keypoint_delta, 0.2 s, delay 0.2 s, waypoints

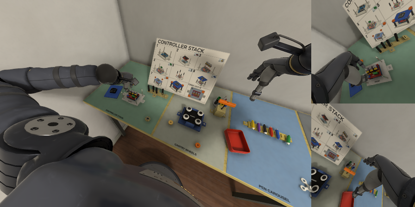R 356 268 277, 0 100 0, 45 0 89, 96, tips 15 -12 123, 21 106 124, 4 106 125, -13 107 122, -28 104 102. L -150 429 430, -5 99 9, -25 8 -96, 11, tips 14 -29 124, 16 -65 126, 6 -44 74, -10 -41 66, -21 -40 59. Head 27 53. Camera 1361, 0 80 60, 100 0 0

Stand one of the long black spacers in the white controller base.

R500500500500500501499500501 L504487503501499504498500495t500500500i500500500m500500499r500501500l500501501 E497500
